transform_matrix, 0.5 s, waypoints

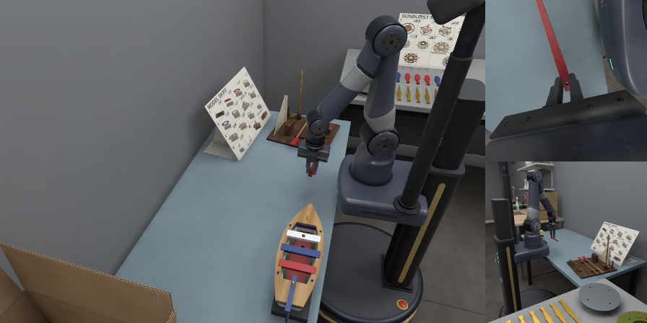R 280 60 882, 1 -2 -100, -99 11 -1, 15. Base. Camera 234 1110 1788, 23 -74 -64, -97 -26 -4
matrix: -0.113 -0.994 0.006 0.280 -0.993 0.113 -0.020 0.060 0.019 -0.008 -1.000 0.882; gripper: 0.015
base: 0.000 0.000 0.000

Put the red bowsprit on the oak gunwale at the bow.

matrix: -0.053 -0.999 0.000 0.269 -0.999 0.053 -0.007 0.249 0.007 -0.001 -1.000 0.919; gripper: 0.000
